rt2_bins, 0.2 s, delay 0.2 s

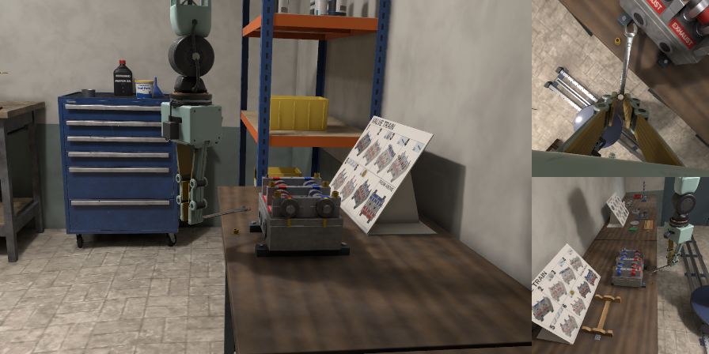R 171 -517 95, 0 0 -100, -82 -57 0, 18. Base. Camera -879 -543 427, 96 -13 -23, -12 -99 3

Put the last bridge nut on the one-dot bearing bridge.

0 115 123 157 127 128 120 255 128 128 128
